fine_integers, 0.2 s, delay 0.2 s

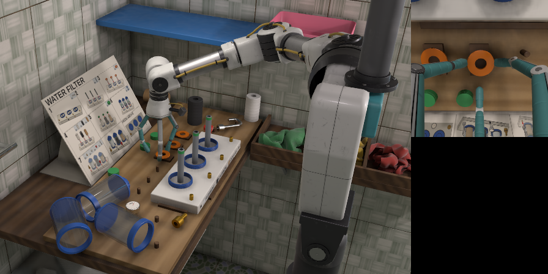R 589 -444 818, 0 0 -100, 50 87 -1, 57, tips 0 -30 199, 28 19 201, -35 20 199. Base. Camera -25 849 1702, 29 -82 -50, -93 -36 5
58932,-44376,81825,-8092,-30316,72,5710,0,-3022,19919,2818,1916,20119,-3503,2042,19914,0,0,0

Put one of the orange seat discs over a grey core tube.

56136,-41204,89814,-8096,-30321,78,4249,0,-2661,19845,2401,1419,20054,-3527,2065,19918,9,2,0
